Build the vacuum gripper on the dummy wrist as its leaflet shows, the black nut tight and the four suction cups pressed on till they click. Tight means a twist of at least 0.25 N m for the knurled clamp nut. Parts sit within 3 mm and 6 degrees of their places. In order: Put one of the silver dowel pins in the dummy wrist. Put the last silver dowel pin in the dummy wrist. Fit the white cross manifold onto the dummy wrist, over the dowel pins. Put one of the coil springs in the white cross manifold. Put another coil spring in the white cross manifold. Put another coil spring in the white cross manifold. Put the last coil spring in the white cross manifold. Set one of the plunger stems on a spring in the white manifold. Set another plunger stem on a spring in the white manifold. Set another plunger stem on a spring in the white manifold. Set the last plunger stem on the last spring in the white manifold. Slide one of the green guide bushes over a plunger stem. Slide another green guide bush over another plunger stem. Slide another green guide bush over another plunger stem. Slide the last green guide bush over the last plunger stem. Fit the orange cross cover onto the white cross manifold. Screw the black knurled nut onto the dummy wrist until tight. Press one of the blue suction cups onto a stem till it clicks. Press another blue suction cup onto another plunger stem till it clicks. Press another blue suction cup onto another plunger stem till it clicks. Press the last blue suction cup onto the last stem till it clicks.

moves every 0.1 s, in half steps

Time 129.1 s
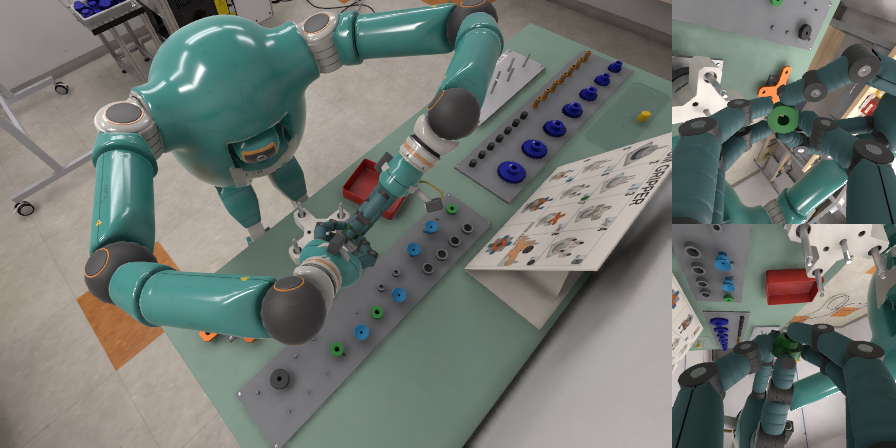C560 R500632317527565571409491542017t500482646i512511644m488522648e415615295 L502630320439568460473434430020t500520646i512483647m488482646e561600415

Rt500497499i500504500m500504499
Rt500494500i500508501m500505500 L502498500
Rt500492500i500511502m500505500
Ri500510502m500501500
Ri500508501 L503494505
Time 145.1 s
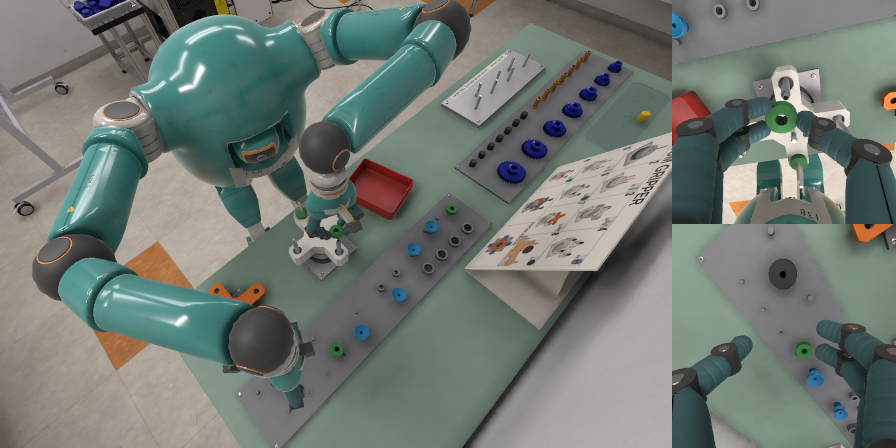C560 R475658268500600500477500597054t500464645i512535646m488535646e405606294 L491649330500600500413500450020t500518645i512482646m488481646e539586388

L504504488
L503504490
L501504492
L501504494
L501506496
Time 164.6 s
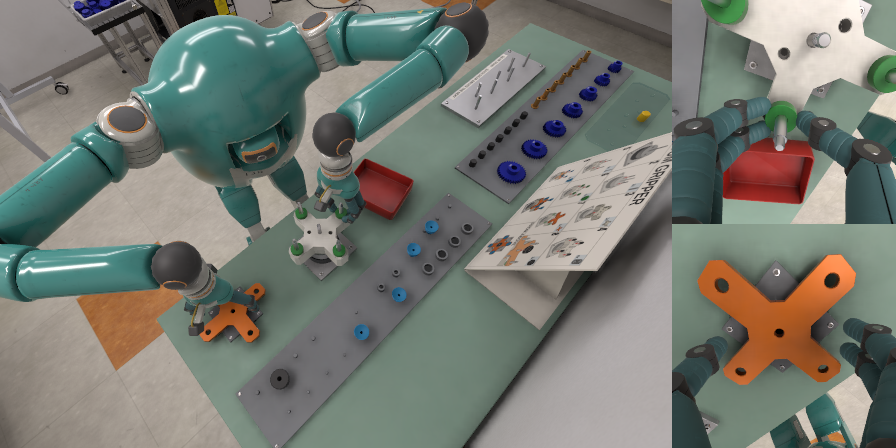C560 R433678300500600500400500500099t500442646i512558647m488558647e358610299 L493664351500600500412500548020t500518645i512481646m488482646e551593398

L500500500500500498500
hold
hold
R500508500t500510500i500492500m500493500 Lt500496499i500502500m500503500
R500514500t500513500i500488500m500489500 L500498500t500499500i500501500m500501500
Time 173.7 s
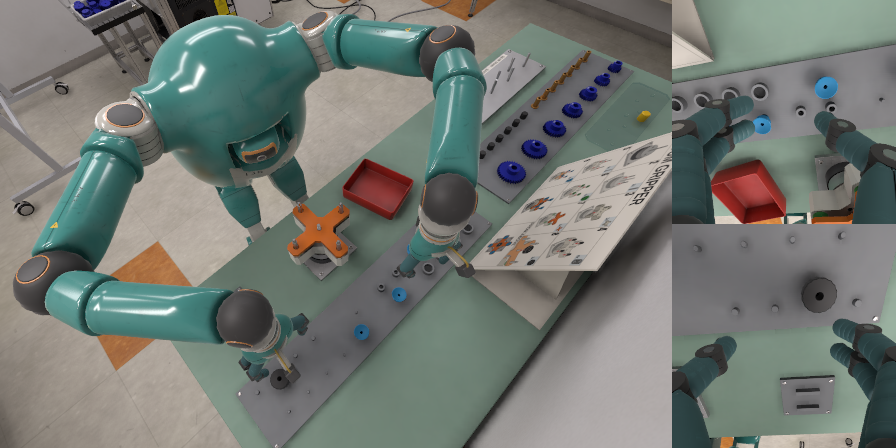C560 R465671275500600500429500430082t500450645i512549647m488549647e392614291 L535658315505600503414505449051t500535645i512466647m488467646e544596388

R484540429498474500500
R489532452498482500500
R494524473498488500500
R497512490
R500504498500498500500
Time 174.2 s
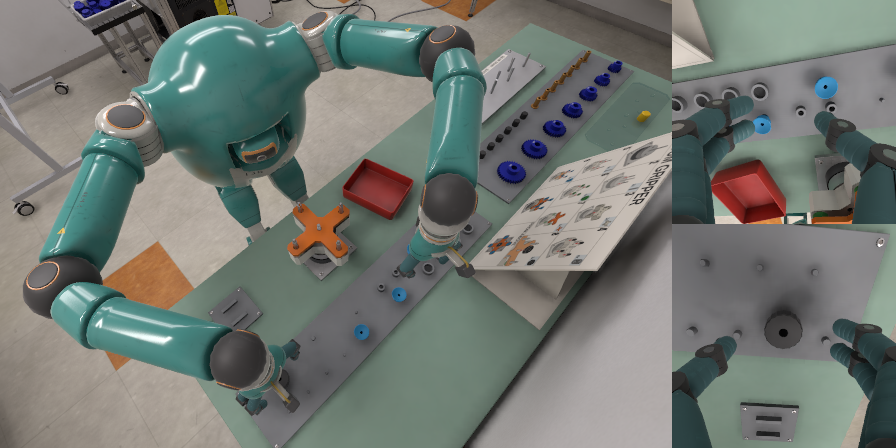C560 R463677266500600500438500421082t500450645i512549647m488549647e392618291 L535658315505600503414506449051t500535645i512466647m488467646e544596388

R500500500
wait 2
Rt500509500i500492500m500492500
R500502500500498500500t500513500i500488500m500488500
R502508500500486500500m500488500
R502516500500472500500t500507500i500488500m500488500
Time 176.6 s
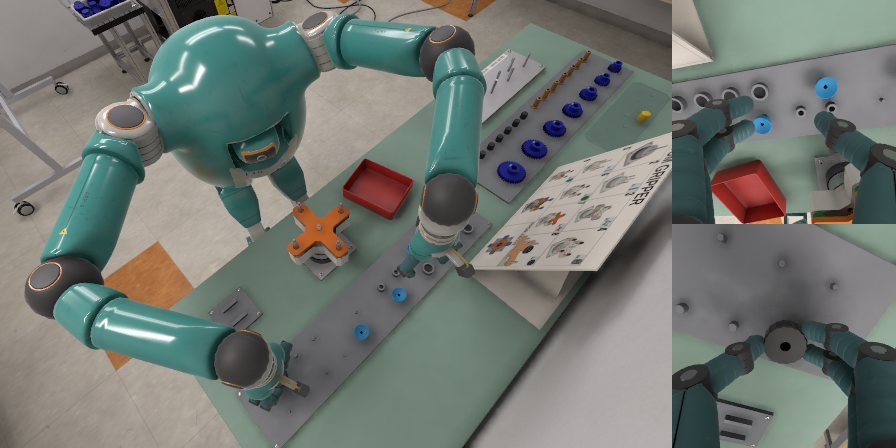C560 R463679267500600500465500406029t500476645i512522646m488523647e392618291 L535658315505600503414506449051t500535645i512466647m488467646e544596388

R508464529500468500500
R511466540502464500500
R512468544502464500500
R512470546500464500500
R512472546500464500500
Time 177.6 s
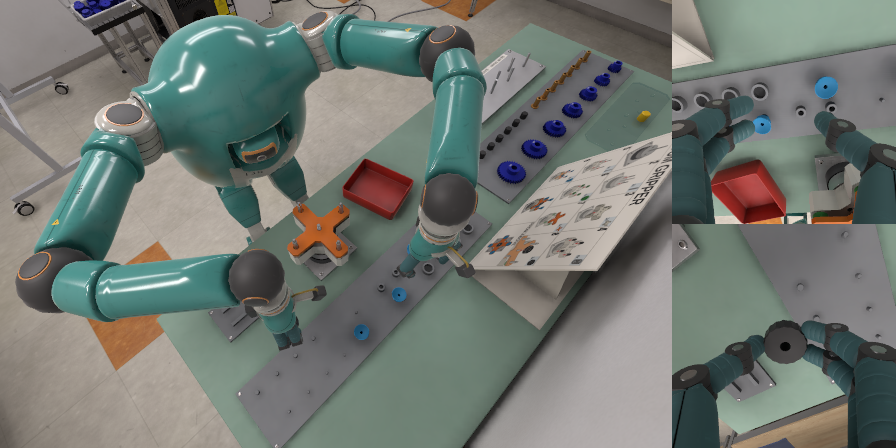C560 R469664289500600500529500404029t500476645i512522646m488523647e395612292 L535658315505600503414506449051t500535645i512466647m488467646e543596388

R513478550500462500500
R513478550500462500500
R513478550500464500500e516482504
R513478550500464500500
R513478548502462500500
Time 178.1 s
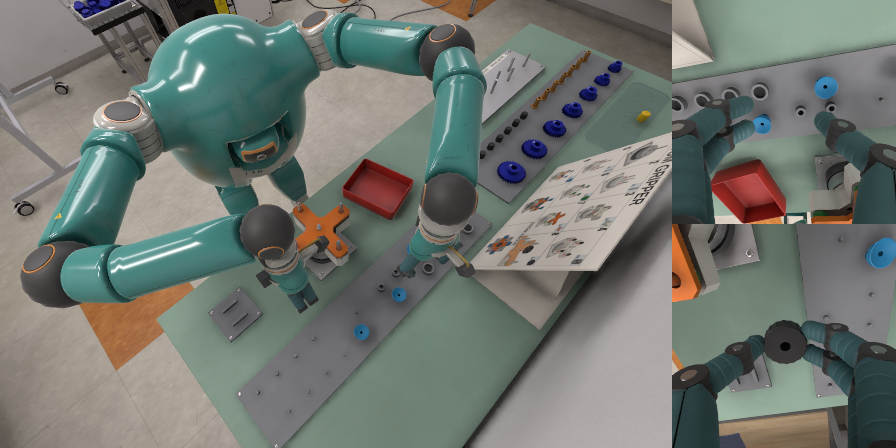C560 R474657304500600499563499422029t500476645i512522646m488523647e400608293 L535657315505600503414505449051t500535645i512466647m488467646e543595388

R513480550502462500500
R513476550500464500500 L500500500
R513476550500462500500
R513478548500462500500
R513480550500464500500
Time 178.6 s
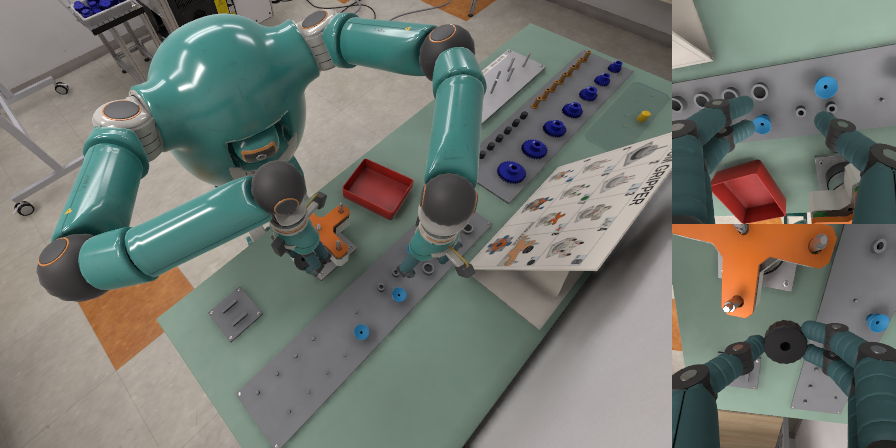C560 R477651318500600500586500449029t500476645i512522646m488523647e407606294 L535658315505600503414506449051t500535645i512466647m488467646e543596388

R515480551500464500500
R515482553500462500500
R515490553500462500500
R513496552500464500500
R512510544502466500500
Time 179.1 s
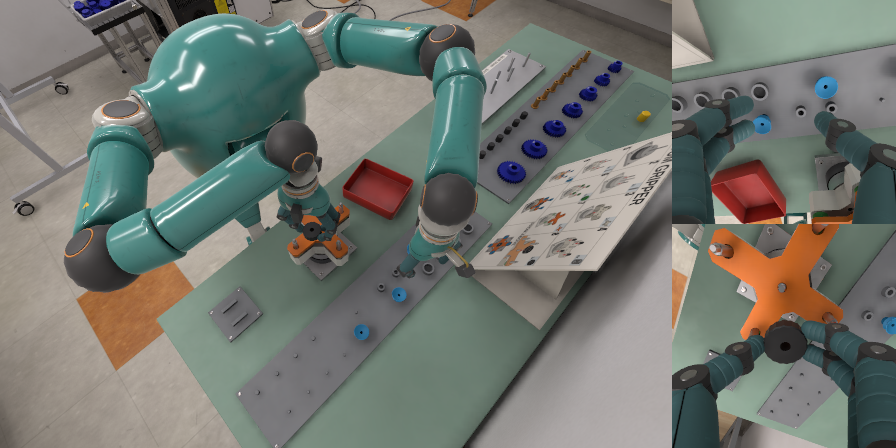C560 R481647332500600500598500482029t500476645i512522646m488523647e416605297 L535658315505600503414506449051t500535645i512466647m488467646e543596388

R509522534502470500500
R505524519500478500500
R501518508500486500500
R500510502500492500500
R500504500t500515495m500487496
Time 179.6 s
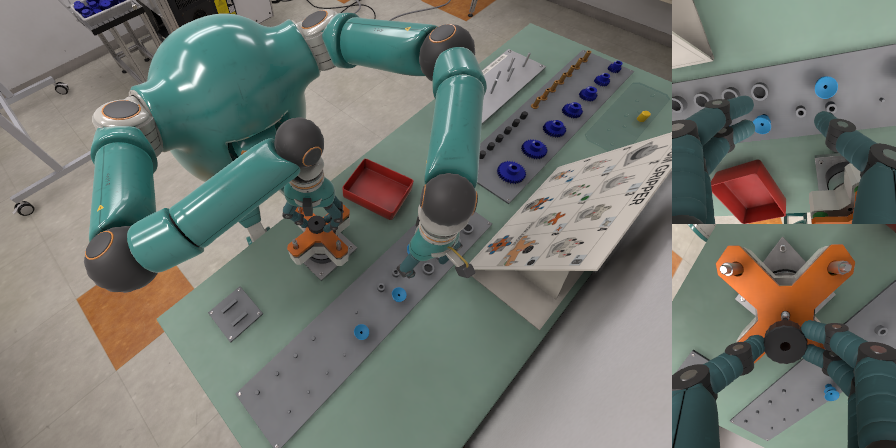C560 R482652337500600500600500500029t500476645i512522646m488523647e420608298 L535658315505600503414506449051t500535645i512466647m488467646e543596388

hold
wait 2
R500502502
R501502506
R501504510e504492503
R501504510e504492503
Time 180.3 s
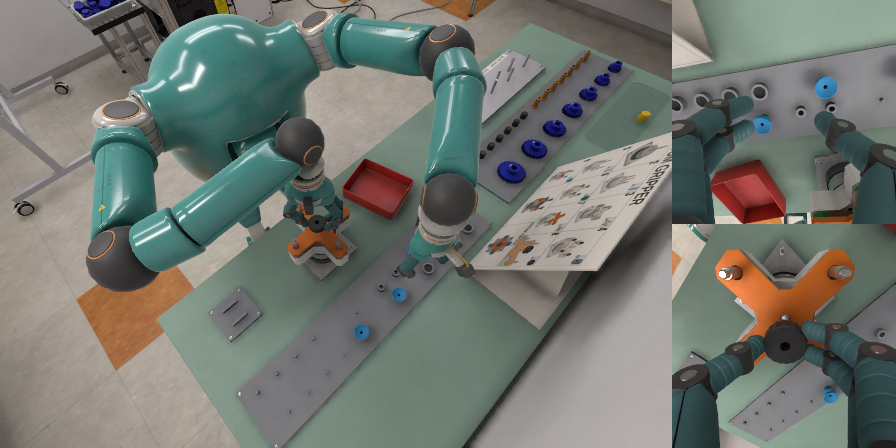C560 R482653338500600500600500500029t500476645i512522646m488523647e420608298 L535658315505600503414506449051t500535645i512466647m488467646e543596388

R499504508
R501504508
R501506506
R500508502
R500508500
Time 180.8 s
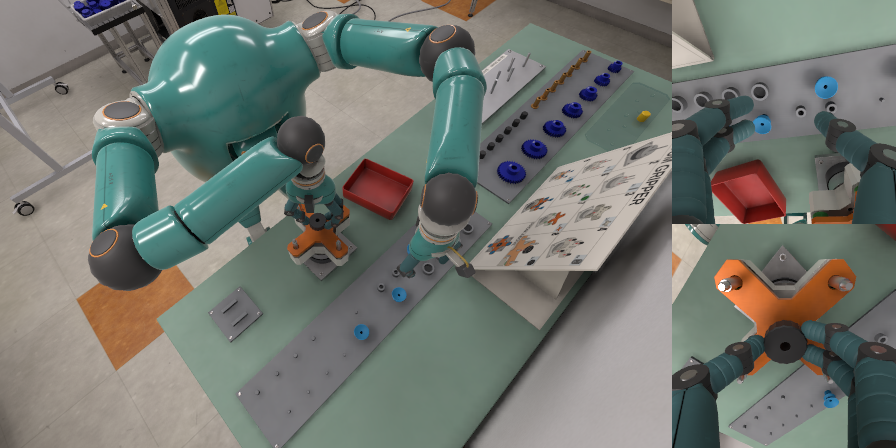C560 R482654340500600500600500500029t500476645i512522646m488523647e421608298 L535658315505600503414505449051t500535645i512466647m488467646e544596388

R500508498
R500510500
R500510500
R500510500t500512496i500490497m500489496
R500508498
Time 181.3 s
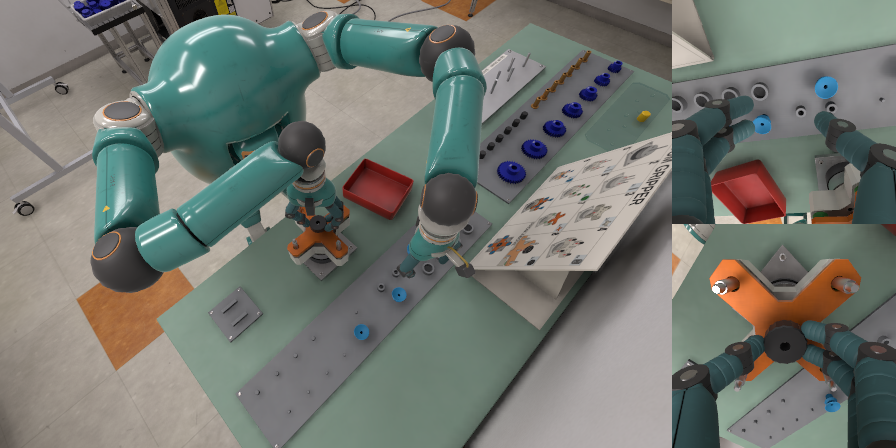C560 R483657340500600500600500500029t500476645i512522646m488523646e421609298 L535658315505600503414505449051t500535645i512466647m488467646e544596388

R500508498
R500500500t500515496i500489497m500488497
Rt500515495
R500500498
hold
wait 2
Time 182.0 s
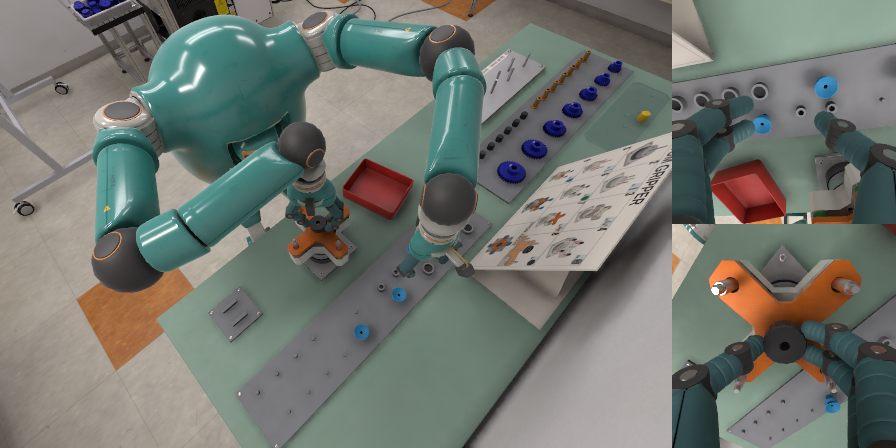C560 R483657340500600500600500501029t500476645i512522646m488522646e421609298 L535658315505600503414506449051t500535645i512466647m488467646e544596388

R498500498500544500500t500516495i500488497m500487496
R498500498500586500500i500488496
R500500498500602500500
R500500498500606500500t500516494i500487496
R498500498500606500500e496484501
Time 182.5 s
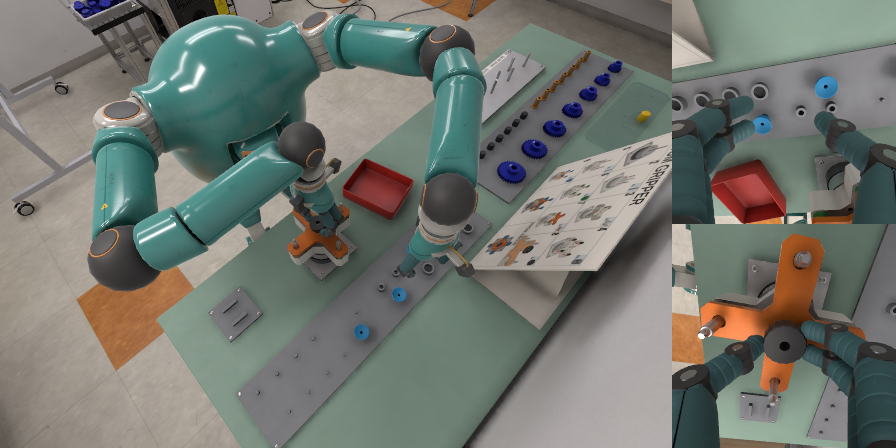C560 R483657340500600500577500437029t500476645i512522646m488522646e420608298 L535658315505600503414505449051t500535645i512466647m488467646e544596388

R498500498500606502500
R498500498500606502500
R498500498500606500500e496484501
R498500498500606500500
R496500497500606500500
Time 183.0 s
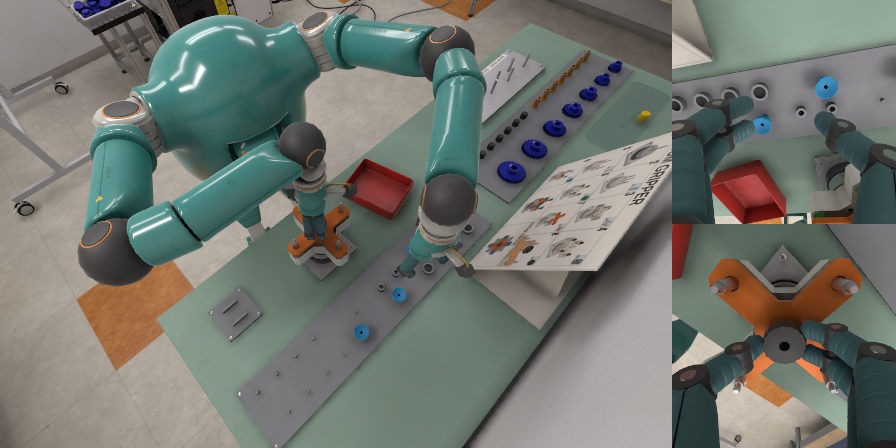C560 R483657340500600500491500400029t500476645i512522646m488522646e420604299 L535658315505600503414506449051t500535645i512466647m488467646e544596387

R496500497500606500500e494482501
R498500498500606500500
R498500500500606502500
R498500500502606502500e494478503
R498500500500606500500
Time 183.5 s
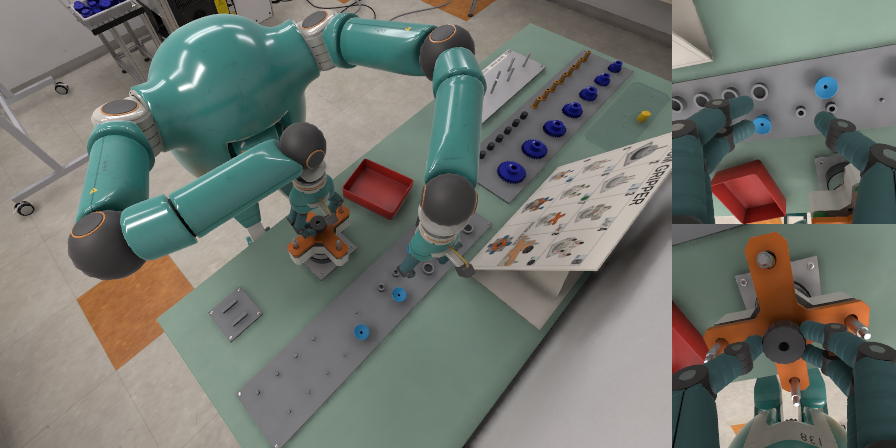C560 R483657339500600500412500452029t500475645i512521646m488522646e419599299 L535658315505600503414506449051t500535645i512466647m488467646e543596387

R498500500500606500500
R498498500500606500500
R498500500500604502500
R498500500500604502500
R498498500500604500500e497476508
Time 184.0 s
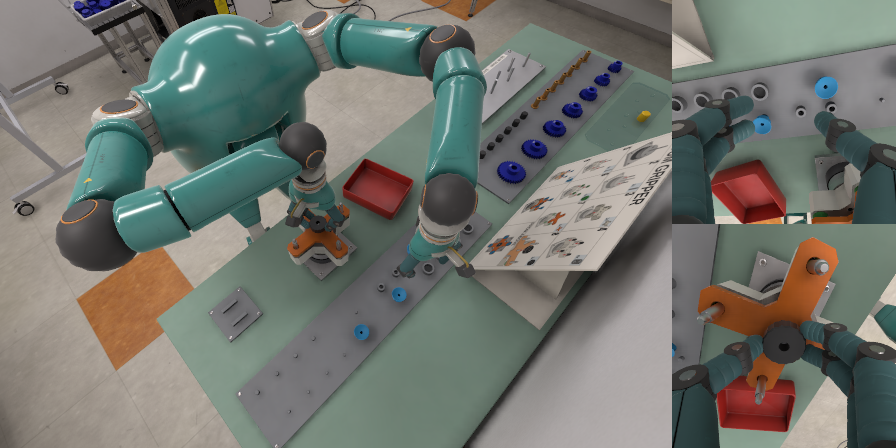C560 R483657339500600500411500546029t500475645i512521646m488522646e419595301 L535658315505600503414505449051t500535645i512466647m488467646e543596388

R498498500500604500500
R498500500500604500500
R500498500500604500500
R500498500500604500500e499476510
R500498500502604500500
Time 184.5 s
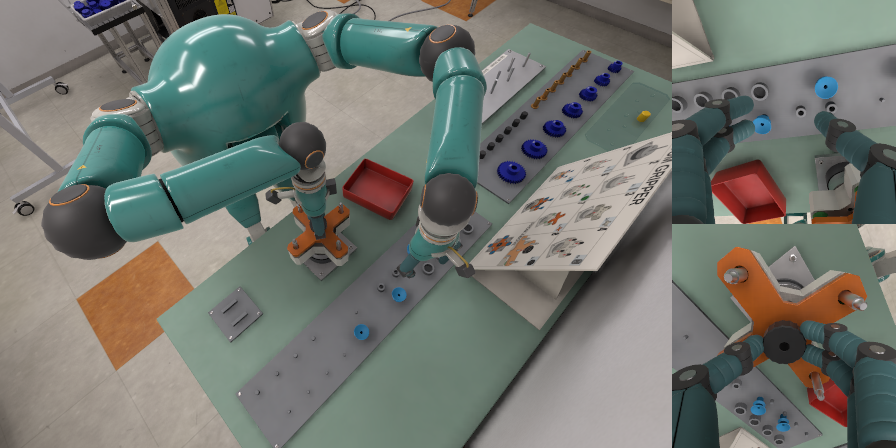C560 R483657339500600500488500599029t500475645i512521646m488522646e418589303 L535658315505600503414505449051t500535645i512466647m488467646e543596388

R500498500500602500500
R500498500500588500500
R500498500500568500500
R500498500500540500500
hold
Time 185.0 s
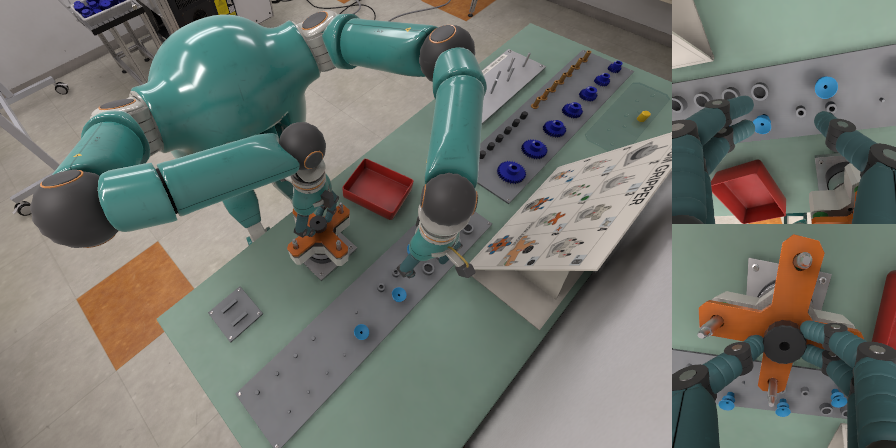C560 R483657340500600500555500583029t500475645i512522646m488522646e417585304 L535658315505600503414505449051t500535645i512466647m488467646e543596388

hold
hold
R500498500500490500500t500509497i500494498m500493498
R500498500500478500500t500501500i500499500m500499500
R500498500500460500500t500498500i500501500m500502500
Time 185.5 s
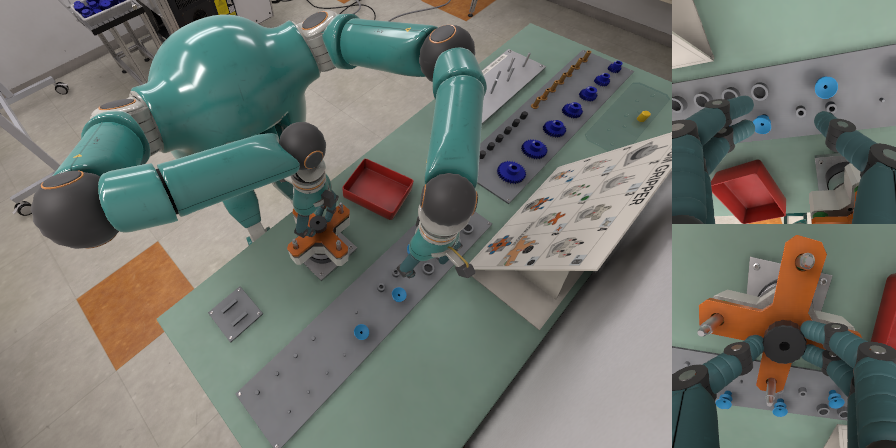C560 R483657340500600500549500587030t500475645i512522646m488522647e418586304 L535658315505600503414505449051t500535645i512466647m488467646e544596388

R500500500500440500500t500497500i500503500m500503500e499506496
R500500500500420500500t500497500i500504500m500504500
R498500500500404500500t500497500
R498502500500398500500t500499500i500504500m500504500
R500500500500396500500t500499500
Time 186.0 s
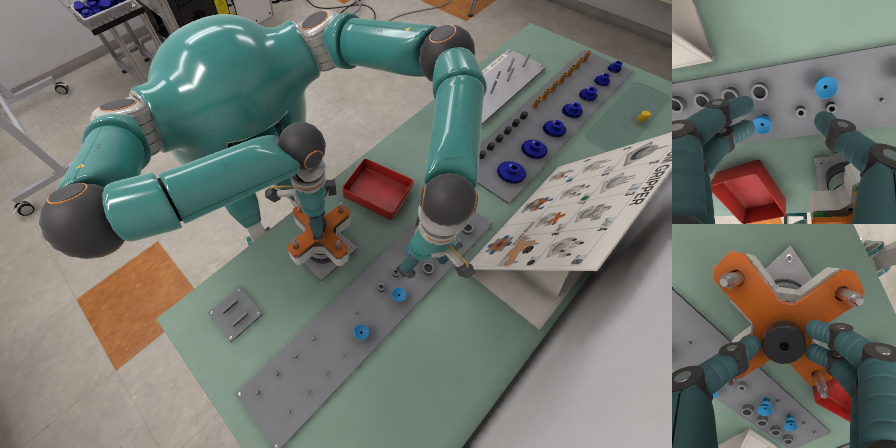C560 R482657339500600500485500599038t500471645i512526647m488526647e418590302 L535658315505600503414505449051t500535645i512466647m488467646e543596388

R500500500500396500500e503518494
R500500500500396500500
R500500500500396498500
R500500500500398498500
R500500500500398500500e503514496
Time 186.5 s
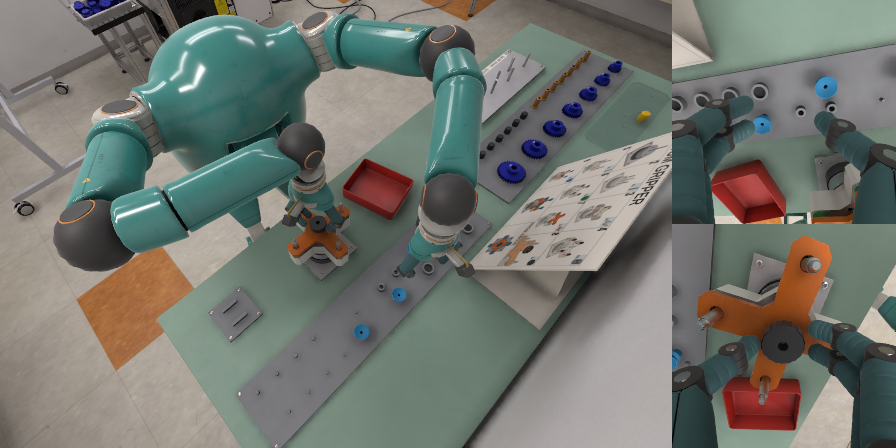C560 R482657339500600500406500535041t500471645i512529647m488529647e418596300 L535658315505600503414506449051t500535645i512466647m488467646e544596388

R500500500498396500500
R500500500498396500500
R500500500500398500500
R500500500500396500500t500499500e503516496
R500500500500396500500
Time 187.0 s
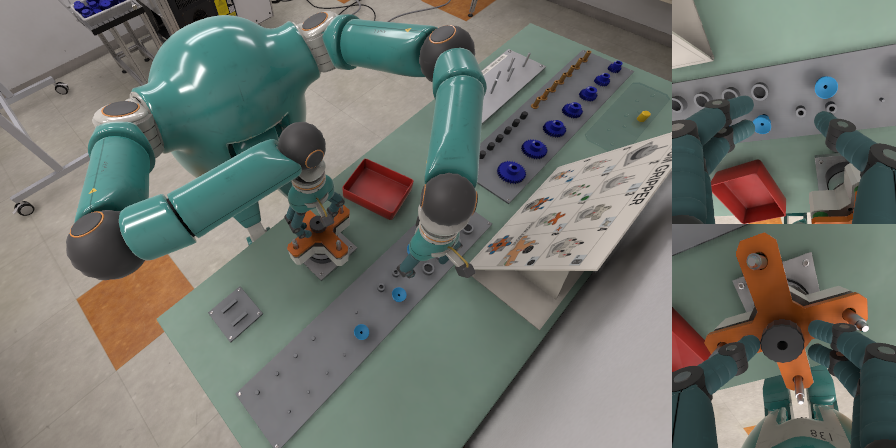C560 R482657339500600500418500443041t500470645i512529647m488529647e419600299 L535658315505600503414505449051t500535645i512466647m488467646e544596388

R500500500500396500500e504512499
R500502500500396500500
R500500500500396500500
R500502500500396500500
R500500498500396498500e498508498
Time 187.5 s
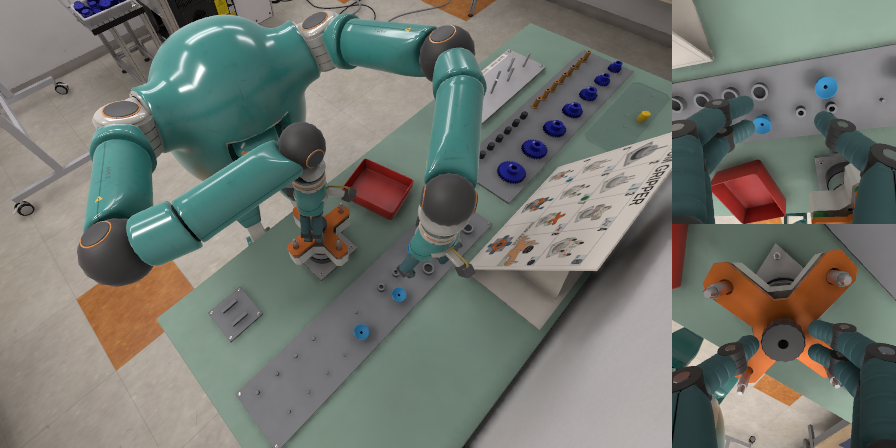C560 R483657340500600500501500400042t500470645i512529647m488529647e420604298 L535658315505600503414506449051t500535645i512466647m488467646e544596388

R500500500500396500500
R500500500500396500500
R500500500500396500500
R500500500500398500500
R500500500500396500500
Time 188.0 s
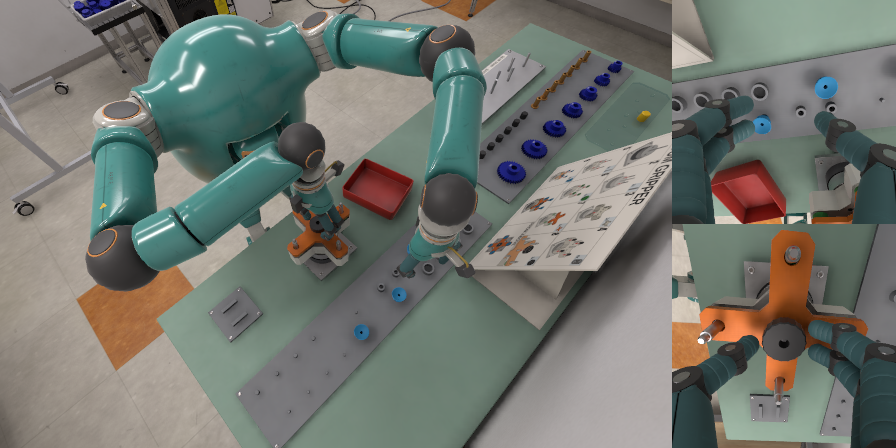C560 R482657339500600500583500444042t500470645i512529647m488529647e420608298 L535658315505600503414506449051t500535645i512466647m488467646e543596388

R500500500500396500500e500510498
R500500500500400500500
R500500500500412500500
R500500500500430500500
R500500500500460500500
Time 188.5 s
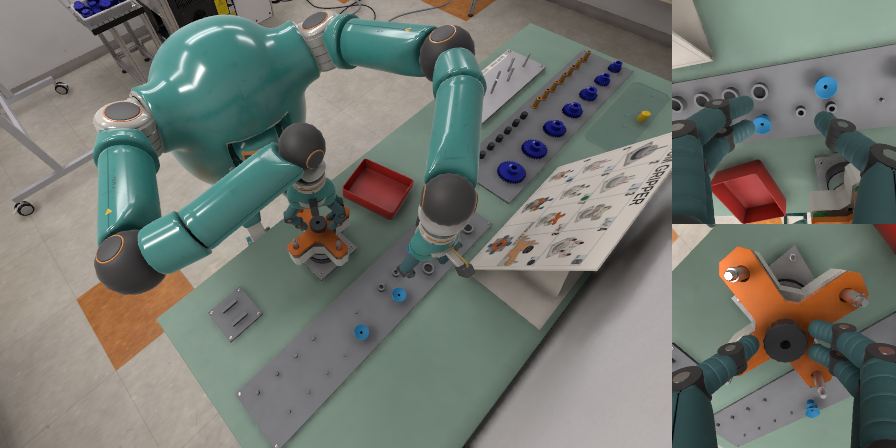C560 R482657339500600500597500525042t500470645i512529647m488529647e421611298 L535658315505600503414506449051t500535645i512466647m488467646e544596388

hold
hold
Rt500504500i500496500m500496500
R500502500i500495500m500495500
Rt500504500i500495500m500495500
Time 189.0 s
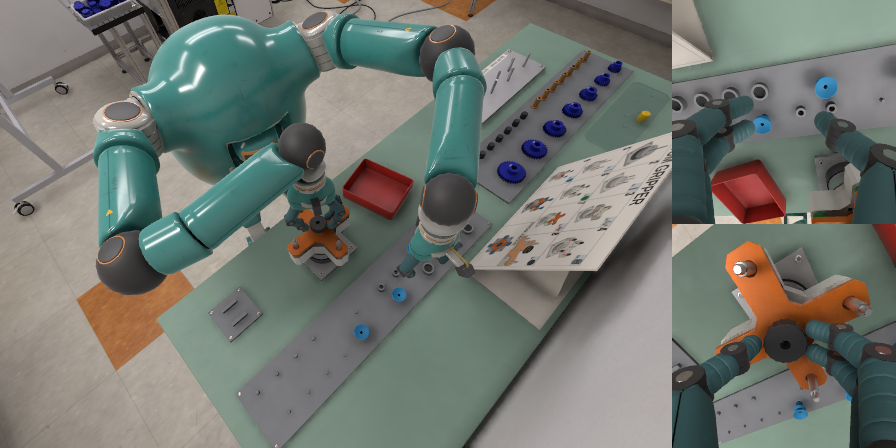C560 R482657339500600500595500531035t500473645i512525647m488526647e421611298 L535658315505600503414505449051t500535645i512466647m488467646e544596388

Rt500504500i500495500m500495500
Rt500504500i500499500m500496500
R500500500500506500500t500503499i500497499m500497499
R500500500500546500500t500509497i500492497m500493497
R500500500500588500500t500515495i500487496m500488496e494486499
R500500500500606500500t500516494i500487496m500487496
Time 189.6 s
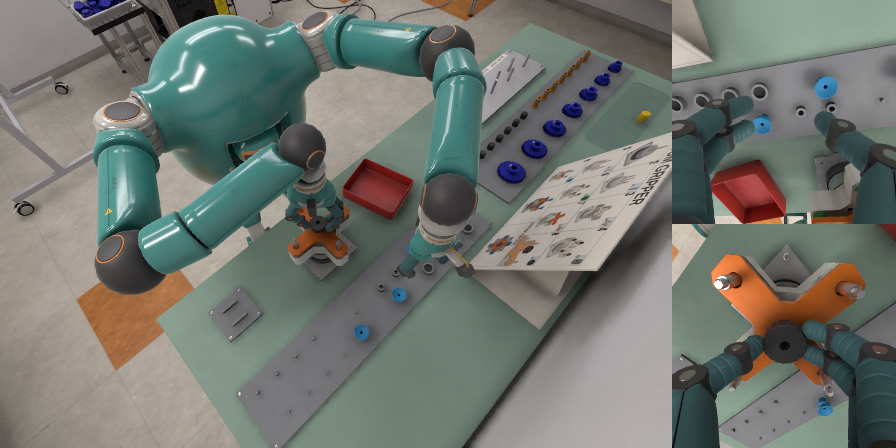C560 R483657340500600500600500508030t500475645i512523646m488523646e421610298 L535658315505600503414506449051t500535645i512466647m488467646e543596388

R500500500500610500500t500516494i500487496
R500498498500610500500
R500498498500610500500e496482501
R500498498500612500500
R500498498500612500500
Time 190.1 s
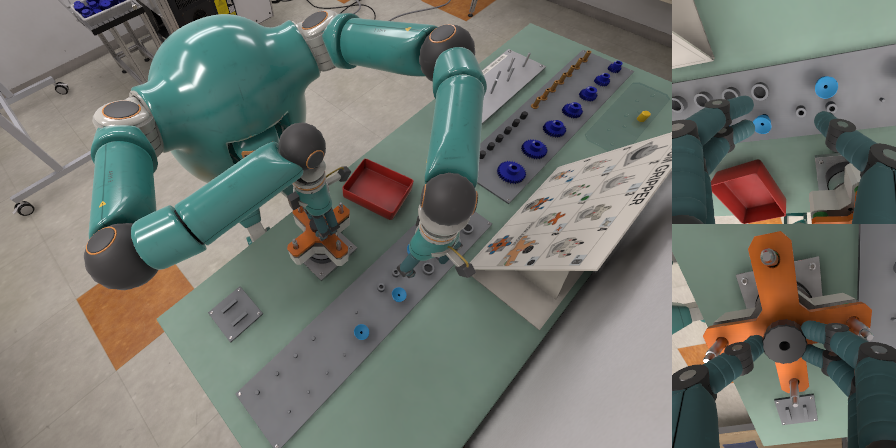C560 R483657340500600500550500413029t500476645i512522646m488522646e420606298 L535658315505600503414505449051t500535645i512466647m488467646e543596388

R498498498500610500500
R498498498500612500500e497478504
R498498498500610502500
R498498498500610502500
R498498498500610500500
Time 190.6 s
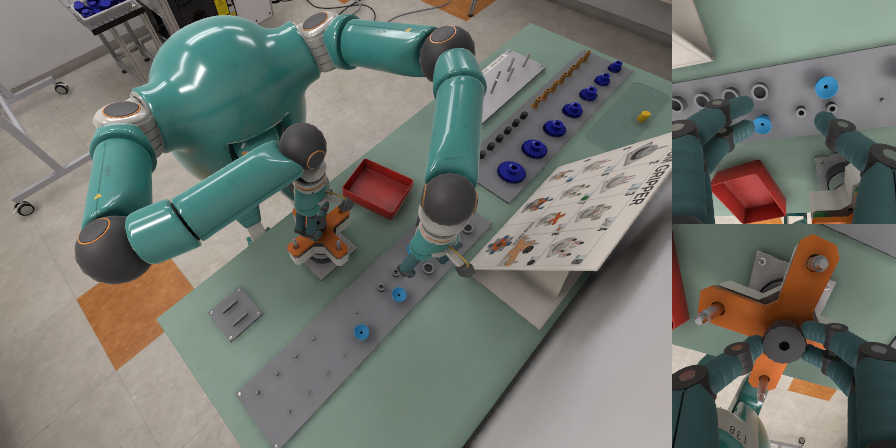C560 R483657340500600500451500413029t500475645i512522646m488522646e420602299 L535658315505600503414505449051t500535645i512466647m488467646e544596388

R498498498500612500500e494478503
R498498498500610500500
R498498498500612500500
R498498498500610500500
R498498498500612502500e497478506
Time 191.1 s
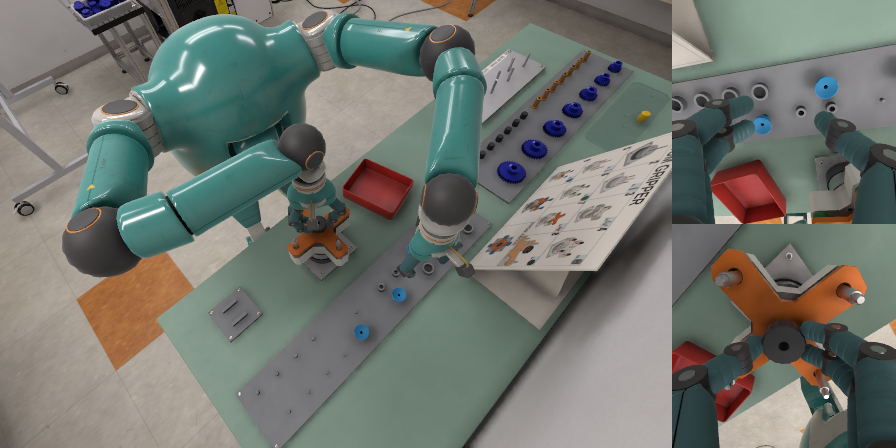C560 R483658340500600500400500497029t500475645i512522646m488521646e419598300 L535658315505600503414505449051t500535645i512466647m488467646e543596388

R498498498500612502500
R498498500500612500500
R498498500500610500500
R498498500500610500500e495474507
R498498500500610502500
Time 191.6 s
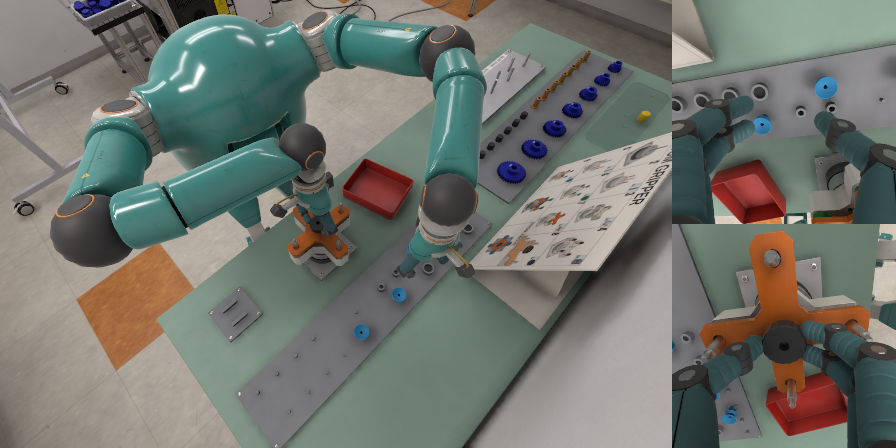C560 R483658340500600500447500585029t500475645i512522646m488522646e418592301 L535658315505600503414505449051t500535645i512466647m488467646e543596388

R498498500502612502500
R498498500502612500500
R498496500500608500500
R498498500500592500500e498474512
R498498500500570500500
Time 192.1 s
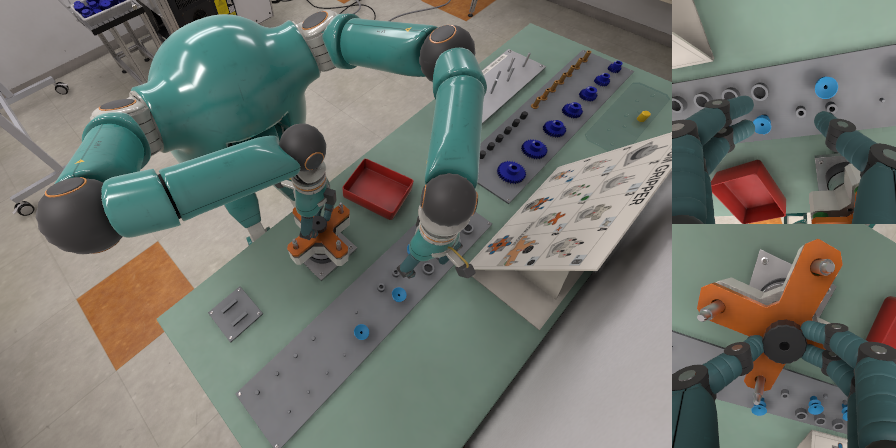C560 R483658339500600500540500592029t500476645i512522646m488522646e418586304 L535658315505600503414505449051t500535645i512466647m488467646e543596388

R498496500500540500500
hold
hold
R498498502500500500500
hold
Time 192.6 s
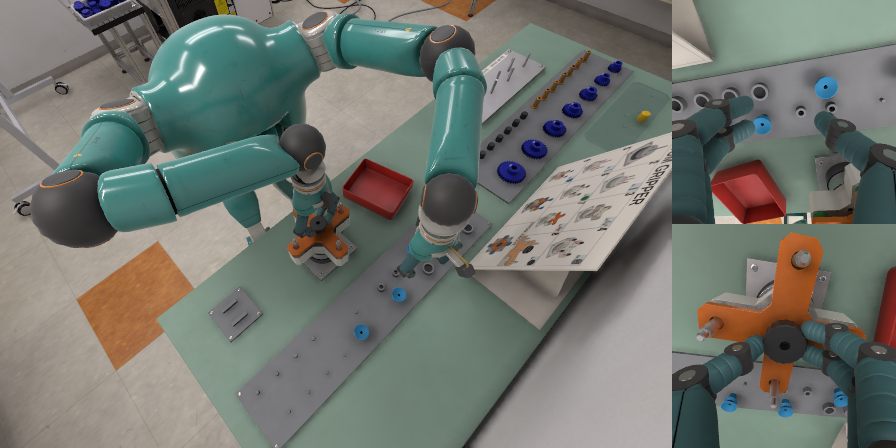C560 R483658339500600500556500583029t500476645i512522646m488522646e417585304 L535658315505600503414505449051t500535645i512466647m488467646e543596388

hold
R498496500500488500500t500513496i500491497m500491497
R498498500500476500500t500504499i500497499m500497499
R498498500500458500500t500499500i500501500m500501500
R500498502500440500500t500498500i500502500m500502500
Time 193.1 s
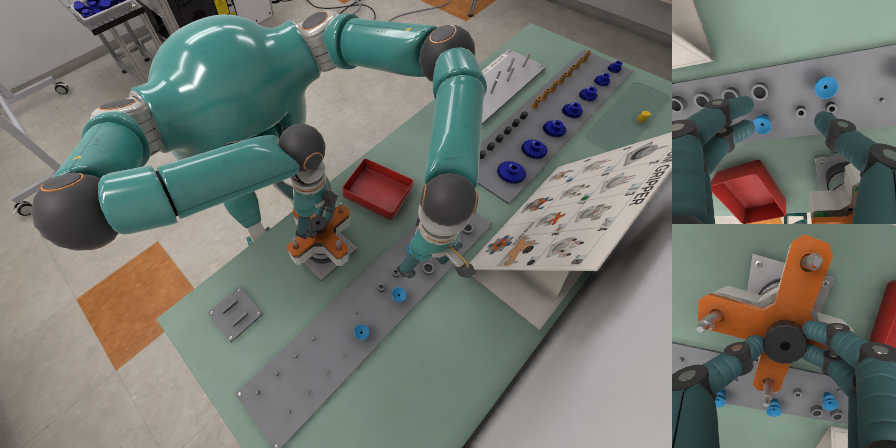C560 R483658339500600500542500591031t500475645i512524646m488523646e417586304 L535658315505600503414505449051t500535645i512466647m488467646e543596388

R500498502500418500500t500497500i500503500m500503500
R500498500500404500500t500497500m500503500
R500500500500398500500
R500502500498396500500i500502500m500503500e503516494
R500500500498396500500i500502500
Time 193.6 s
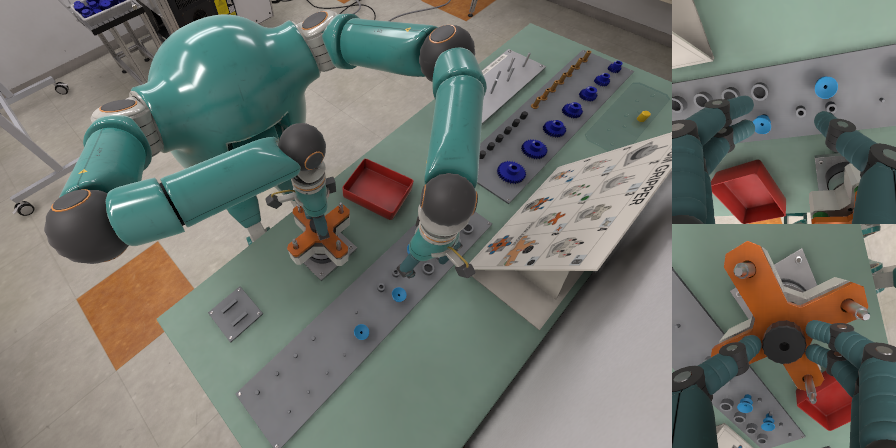C560 R482657339500600500457500590038t500471645i512527646m488527647e418591302 L535658315505600503414506449051t500535645i512466647m488467646e543596388

R500500500500396500500t500499500i500502500
R500500500500396500500m500501500
R500500500500396500500e503514496
R500500500500396498500
R500500500500398500500
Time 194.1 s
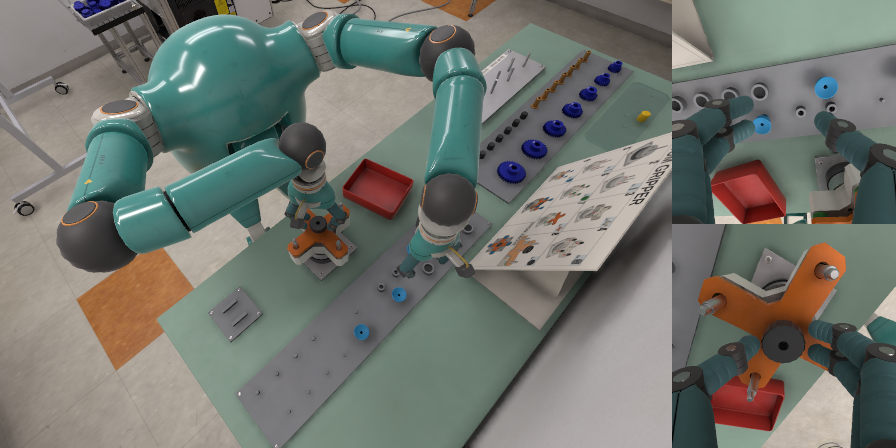C560 R483657340500600500401500516041t500471645i512528646m488529647e418596300 L535658315505600503414505449051t500535645i512466647m488467646e544596388

R500500500500398500500
R500500500500396500500
R500500500500396500500e501514496
R500502500500396500500
R500500500500396498500
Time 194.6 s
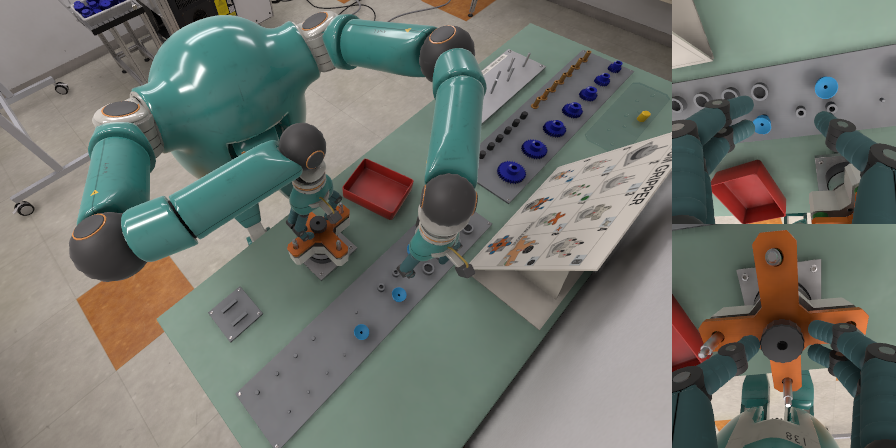C560 R482657339500600500431500428041t500471645i512529646m488529647e419601299 L535658315505600503414506449051t500535645i512466647m488467646e544596387

R500500500500396498500e500512498
R500500500500396500500
R500500500500396500500
R500502500500398500500
R500500500500396500500
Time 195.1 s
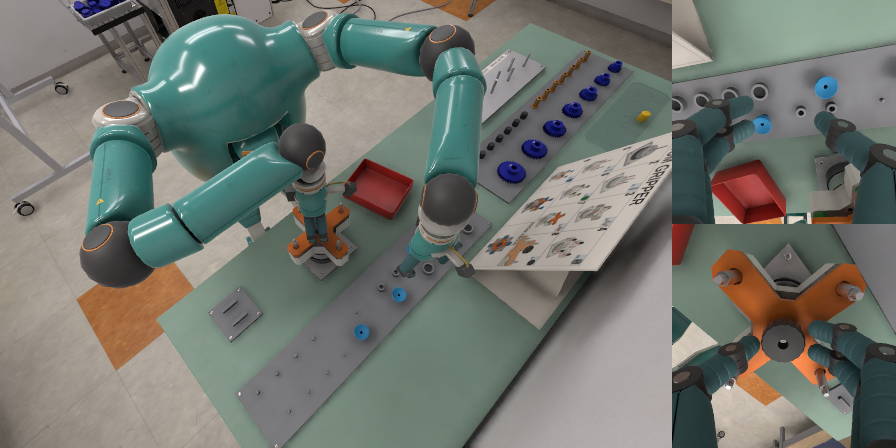C560 R482657339500600500521500402041t500471645i512529646m488529647e420606298 L535658315505600503414506449051t500535645i512466647m488467646e543596388

R500498500500396500500e500508498
R500500500500398500500
R500500500500398500500
R500500500500396498500
R500500500500396498500e498508498
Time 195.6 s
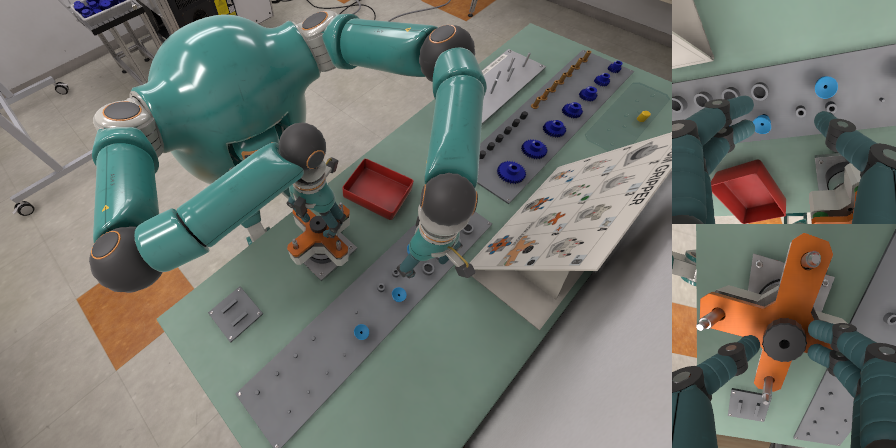C560 R483657339500600500592500462041t500471645i512529646m488529647e421609298 L535658315505600503414505449051t500535645i512466647m488467646e544596388

R500500500500400500500
R500500500498412500500
R500502500500432500500
R500500500500462500500
R500500500500486500500
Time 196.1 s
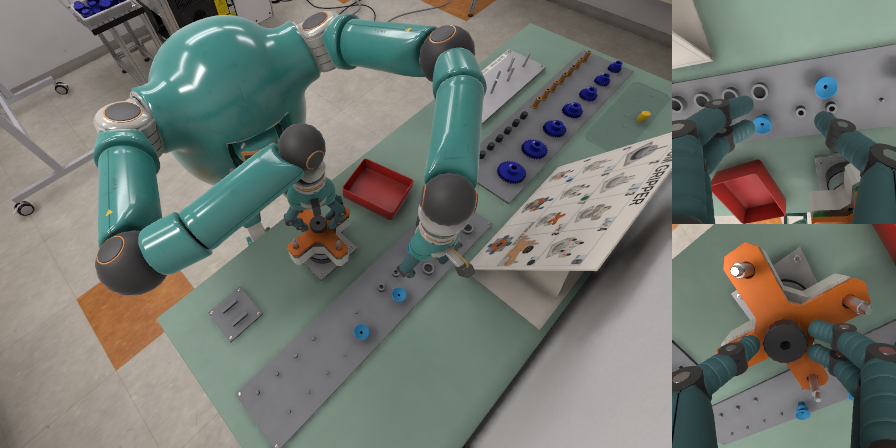C560 R482657340500600500596500528041t500471645i512529646m488529647e421611298 L535658315505600503414505449051t500535645i512466647m488467646e544596388

R500500500
hold
Rt500503500i500496500m500496500
Rt500504500m500495500
R500502500i500496500m500495500
Rt500504500i500496500m500495500
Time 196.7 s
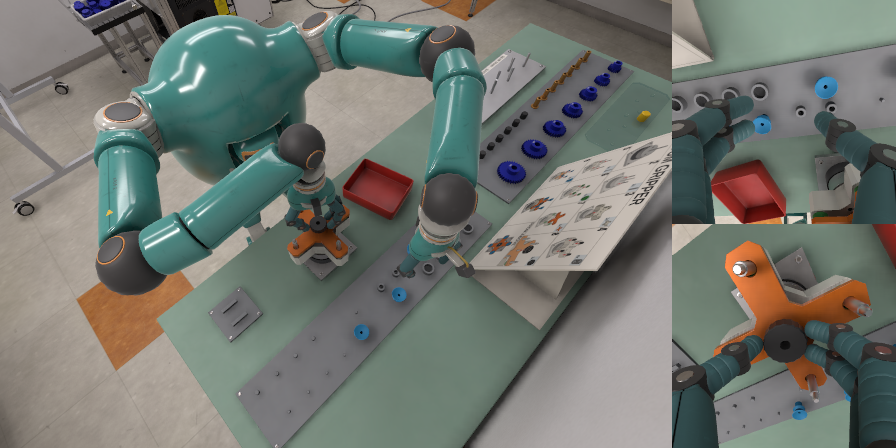C560 R483657340500600500595500531034t500474645i512525646m488525647e421612298 L535658315505600503414506449051t500535645i512466647m488467646e544596388

Rt500504500i500496500
Rt500501500i500499500m500498500
R500500500500508500500t500508498i500494498m500493498
R500500500500546500500t500514495i500490497m500488496
R500502500500588500500t500516494i500488496m500487495
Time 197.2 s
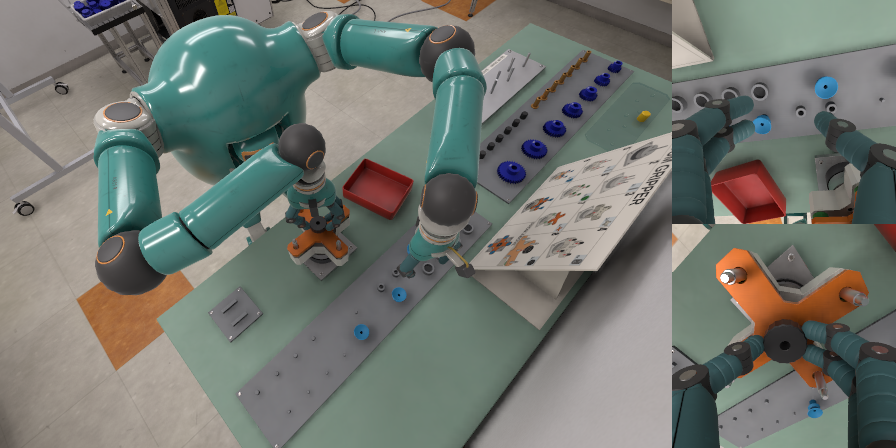C560 R483658340500600500599500517030t500476645i512523646m488523646e421611298 L535658315505600503414506449051t500535645i512466647m488467646e544596388

R500500500500606500500t500517495i500487497m500486496e498484502
R500500500500610500500t500516495
R500500498500612500500
R500500498500612500500
R500500498500610500500e496482501
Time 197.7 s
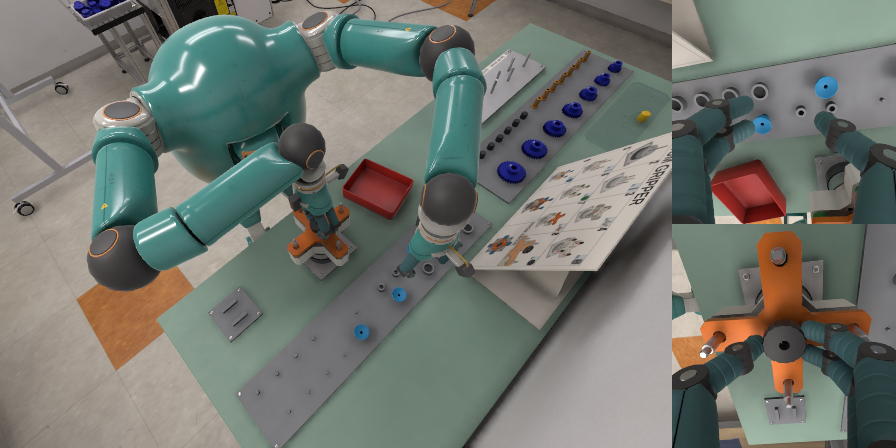C560 R483658340500600500567500425029t500476645i512522646m488522646e420608298 L535658315505600503414505449051t500535645i512466647m488467646e544596388

R500500498500610500500
R498500498500612500500
R498500498502612500500
R498500498500610500500e497478504
R498500498500610502500
